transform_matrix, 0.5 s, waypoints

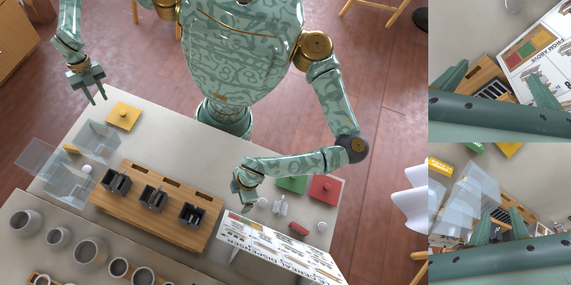R 391 -365 263, 23 35 -91, -83 56 0, 32. L 480 209 161, 9 0 -100, 81 59 8, 103. Base. Camera 790 166 1153, -42 -10 -90, -38 92 7
right matrix: -0.506 -0.831 0.230 0.391 -0.755 0.556 0.347 -0.365 -0.416 0.002 -0.909 0.263; gripper: 0.032
left matrix: -0.583 0.807 0.092 0.480 0.811 0.585 0.005 0.209 -0.050 0.078 -0.996 0.161; gripper: 0.103
base: 0.000 0.000 0.000

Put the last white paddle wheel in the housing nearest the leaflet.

right matrix: -0.507 -0.831 0.230 0.391 -0.756 0.556 0.346 -0.366 -0.415 0.001 -0.910 0.263
left matrix: -0.086 0.996 -0.009 0.408 0.996 0.086 0.013 0.375 0.014 -0.008 -1.000 0.069
